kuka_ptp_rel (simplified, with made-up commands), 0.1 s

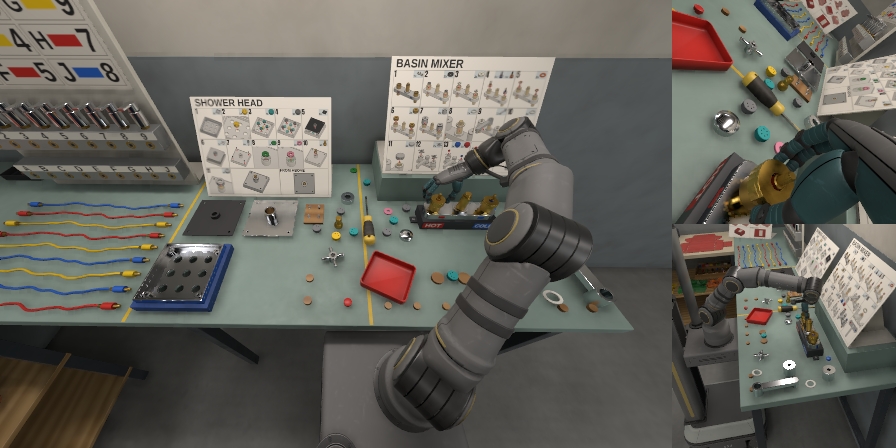R joints 43 34 22 65 23 95 -107, 477 -132 891, -1 0 -100, 12 99 0, 39, tips 13 13 105, 20 65 106, 5 65 106. Torso joints 363. Base. Head 0 50. Camera 17 158 1331, 64 0 -77, 0 -100 0

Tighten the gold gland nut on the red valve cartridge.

PTP_REL {A1 0.10, A2 -0.28, A3 -0.06, A4 0.43, A5 0.21, A6 -0.43, A7 0.32}
GRIP(29.8)
SET_thumb({thumb_x 0.1, thumb_y 1.7, thumb_z 0.1})
SET_index({index_x 0.0, index_y -3.0, index_z 0.0})
SET_middle({middle_x 0.0, middle_y -2.2, middle_z 0.0})
